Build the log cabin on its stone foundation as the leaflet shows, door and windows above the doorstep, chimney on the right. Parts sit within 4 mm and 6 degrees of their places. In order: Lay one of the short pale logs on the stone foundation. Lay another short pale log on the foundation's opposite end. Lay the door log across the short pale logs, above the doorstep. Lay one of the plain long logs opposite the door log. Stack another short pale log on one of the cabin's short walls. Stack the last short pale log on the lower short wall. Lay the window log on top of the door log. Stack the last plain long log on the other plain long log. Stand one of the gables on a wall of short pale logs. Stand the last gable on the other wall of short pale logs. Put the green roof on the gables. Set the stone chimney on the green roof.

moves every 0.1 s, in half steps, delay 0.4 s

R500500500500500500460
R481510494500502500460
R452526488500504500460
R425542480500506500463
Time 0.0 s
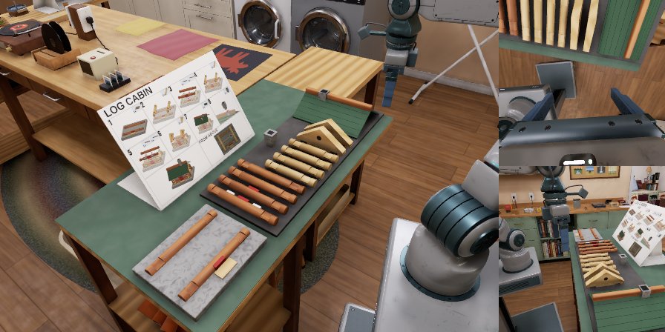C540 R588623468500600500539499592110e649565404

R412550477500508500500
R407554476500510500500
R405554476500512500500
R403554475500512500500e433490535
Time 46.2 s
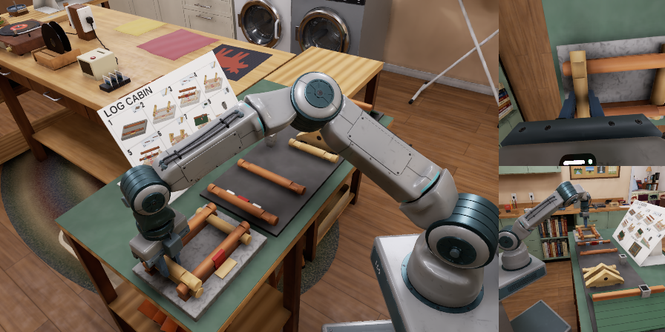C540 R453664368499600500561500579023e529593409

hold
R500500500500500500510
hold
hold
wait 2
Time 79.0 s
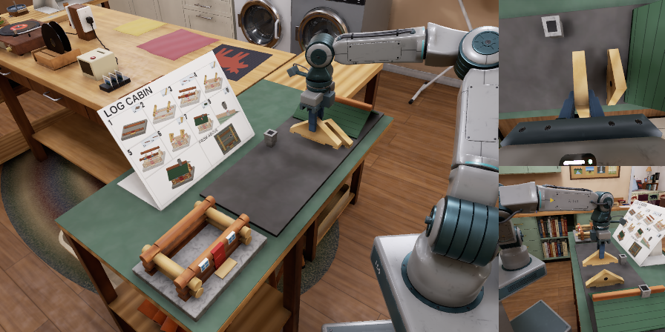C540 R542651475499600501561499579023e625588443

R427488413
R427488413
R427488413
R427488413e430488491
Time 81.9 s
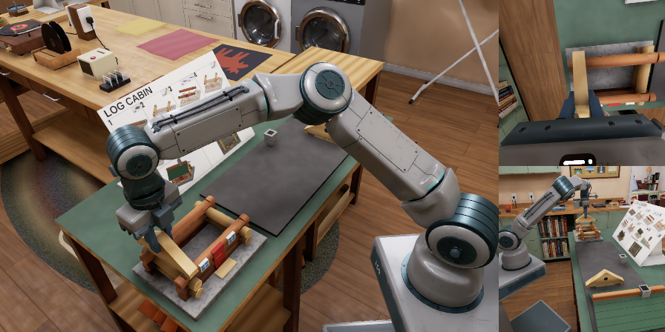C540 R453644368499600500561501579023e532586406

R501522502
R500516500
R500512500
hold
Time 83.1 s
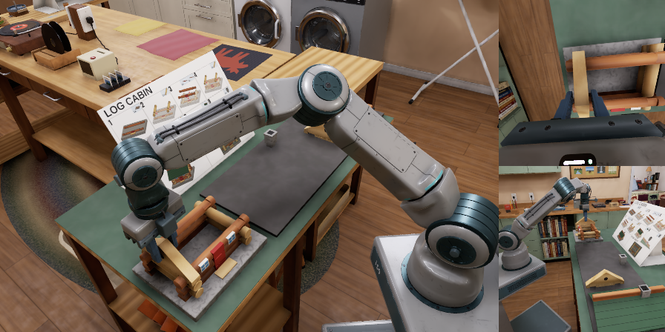C540 R453650368499600500562501579034e532588408

R499422503
R507396510
R518402525
R540430554
R563464579
R576492593e585472569
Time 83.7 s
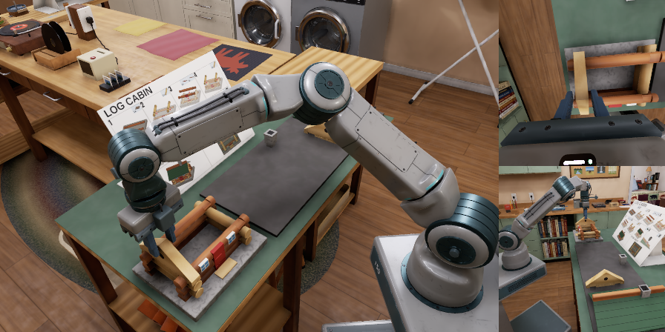C540 R453640368499600500561501579034e534584406

R578504594
R578510592
R578514592
R578516592
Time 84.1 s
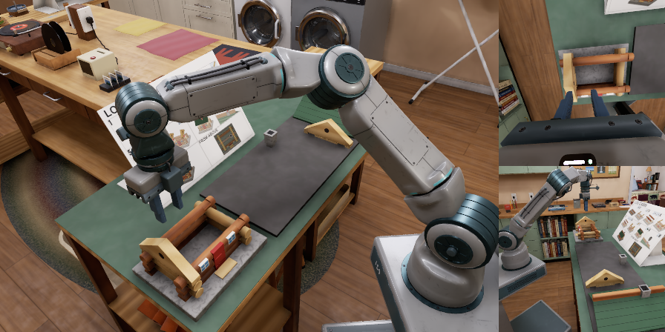C540 R462628380498600500561501579034e547577414

R578516592
R578516592
R578516592e586504538
R576516593e583510537
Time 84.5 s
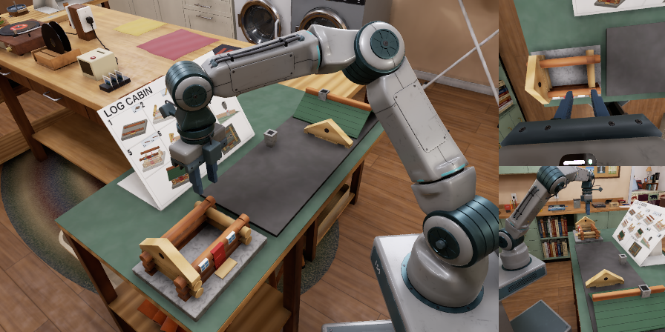C540 R478631399498600501561501579034e565573425

R576516593
R577516592
R577516592
R577516592e576518522
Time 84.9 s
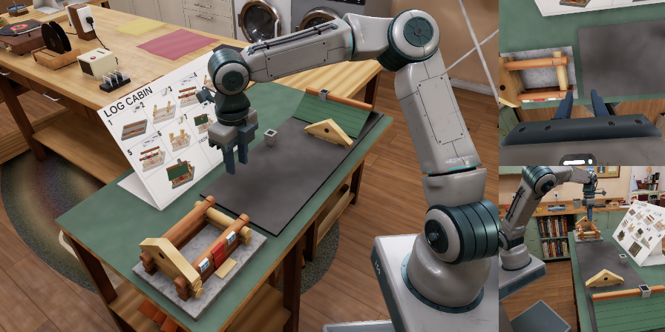C540 R494634417499600501561500579034e583574433

R576516593e574524521
R577516590e570524518
R577518590
R575518591
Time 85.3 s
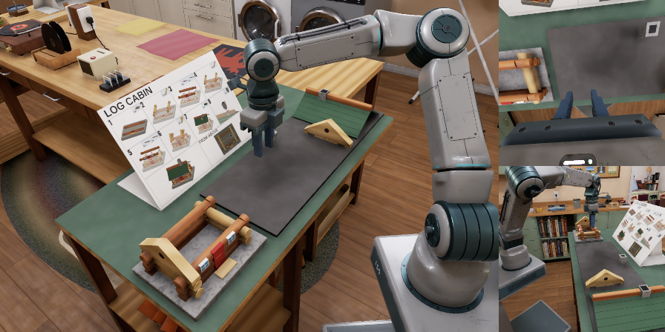C540 R507637434499600501561500579034e596575436

R576518593
R577516592
R578516592e549532511
R576518593e545534512
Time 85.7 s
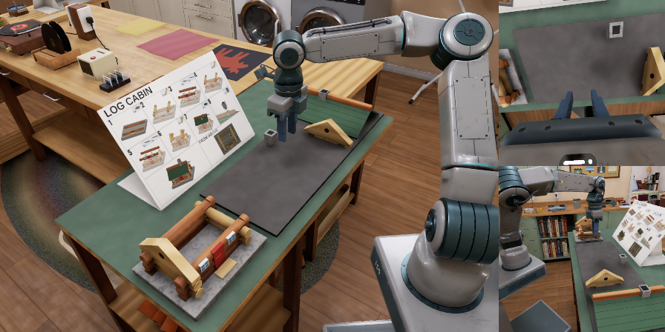C540 R525641455499600501561500579034e613581440

R575520591e539534513
R572518586
R566520577
R546524558
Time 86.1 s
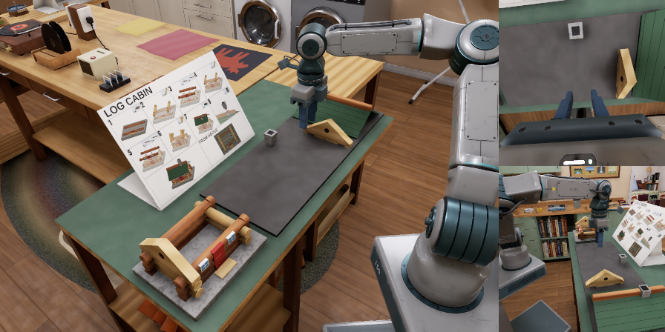C540 R538644471499600501561500579034e622585442

R528526538
R512516517
R504506505
hold
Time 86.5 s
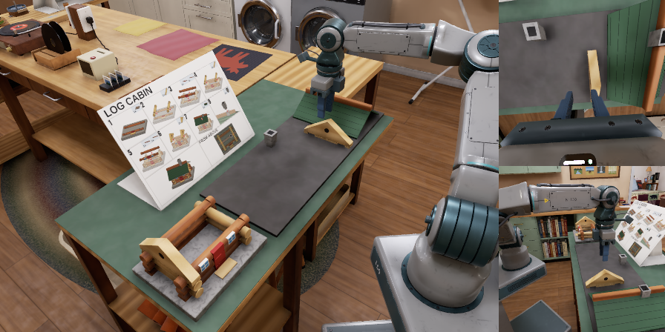C540 R553647489499600501561500579034e629591444

hold
hold
R497520499
R496540500500498500500
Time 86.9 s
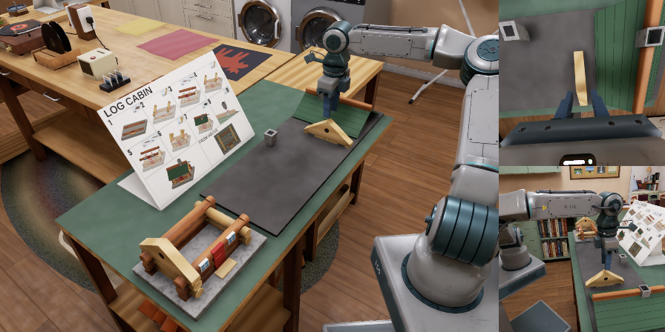C540 R557651494499600501562500579034e630594445

R497550499
R500546500
R502538499
R500532500
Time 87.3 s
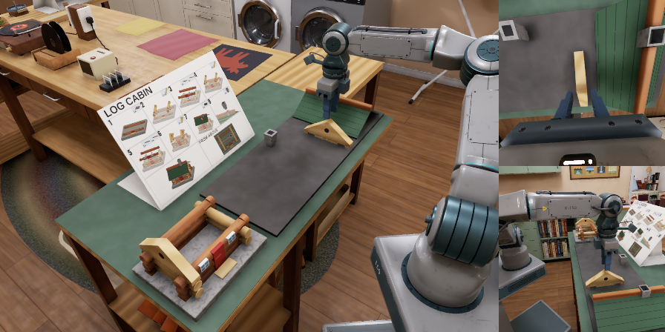C540 R556655494499600501561500579034e630595446

R500524500
R500516500
hold
R499502498
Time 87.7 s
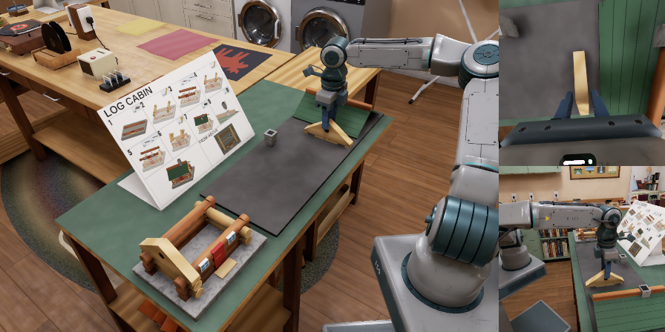C540 R556662494499600501561500579034e631598447

hold
R500500500500500500466
hold
hold
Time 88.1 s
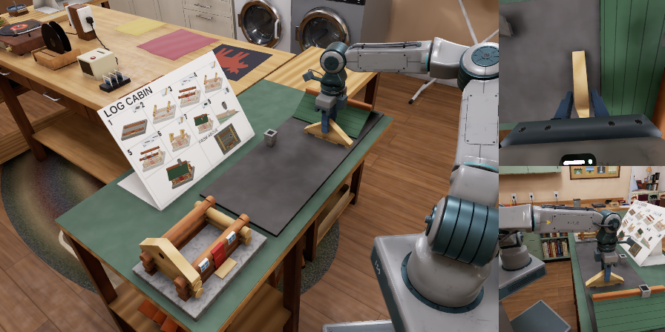C540 R556665494499600501561500579034e631599448

hold
hold
hold
R493470490e497492497
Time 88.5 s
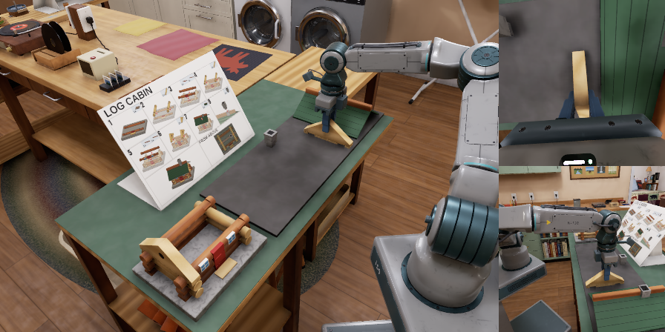C540 R556665494499600501561500579023e631599448

R480444476
R458440451
R438460427
R428474414
R426478411
R426482411e456476496
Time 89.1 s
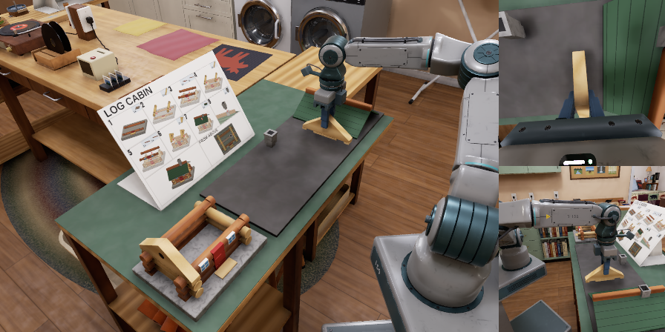C540 R554658491499600501561500579023e631597447

R426484411e453478498
R424486412e448478497
R427484413e442476494
R426486411e438478493
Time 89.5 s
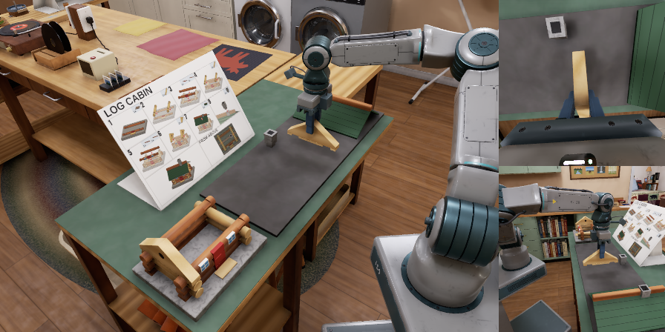C540 R540653474500600501561499579023e624590444

R427484413e434478491
R424484412e430480491
R425484413e426482488
R424486412e423484485
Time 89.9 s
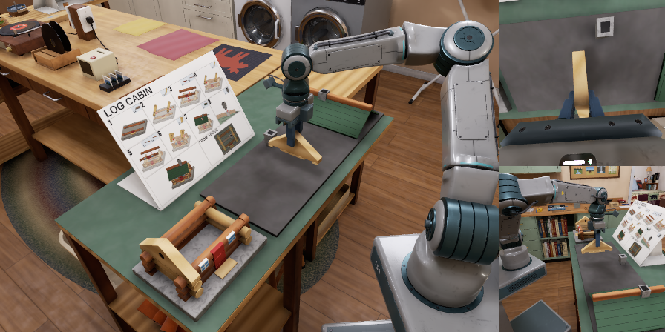C540 R523650453500600501561499579023e610584443

R425486413e421486481
R424486412e420490479
R427486413
R426486411
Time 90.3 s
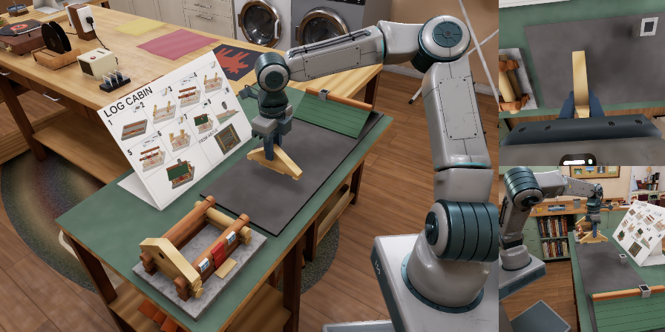C540 R509647438500600501561500579023e599581441

R427486413
R428488416
R435492426
R455504446
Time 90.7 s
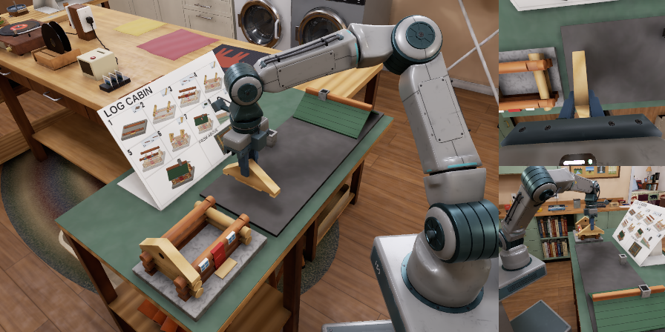C540 R494644420499600501561500579023e582578437

R473514466
R490512487
R496504495
hold
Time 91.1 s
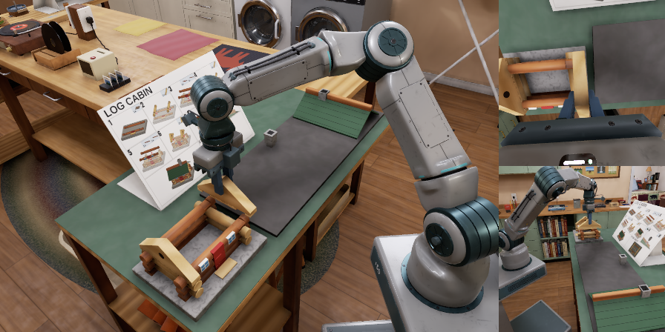C540 R480642404499600501561500579023e566578430

hold
R501510502
R501520502
R501524502
R500520500
